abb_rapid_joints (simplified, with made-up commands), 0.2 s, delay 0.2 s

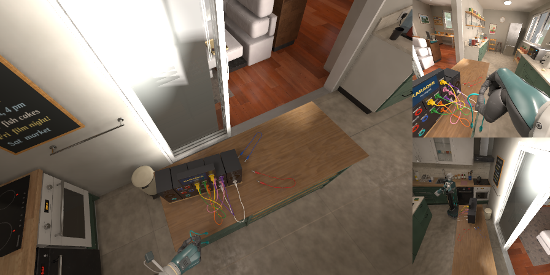R joints 113 73 -67 103 -124 93 -97, 544 -409 1335, 60 11 -79, 50 -83 27, 0, tips 18 38 107, 19 51 108, 7 45 65, -10 42 58, -21 41 53. Torso joints 687. Base. Camera 527 -599 2213, 49 23 -84, 21 -97 -14
MoveAbsJ [112.8,72.5,-67.3,102.9,-124.0,92.7,-97.0], v10, fine, tool0;
g_MoveTo 0.0;
Set_thumb [17.8,37.6,106.6];
Set_index [19.1,50.8,108.4];
Set_middle [6.9,44.7,64.9];
Set_ring [-9.9,42.2,57.9];
Set_little [-21.3,40.6,52.7];
Set_torso [687.3];
Set_base [0.0,0.0,0.0];

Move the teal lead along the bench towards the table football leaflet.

MoveAbsJ [111.5,70.3,-68.4,104.5,-126.4,93.8,-93.8], v100, fine, tool0;
Set_thumb [17.9,41.7,104.5];
Set_index [20.4,45.3,104.7];
Set_middle [6.9,44.8,65.1];
Set_ring [-10.0,42.5,57.8];
Set_little [-20.9,40.6,52.7];
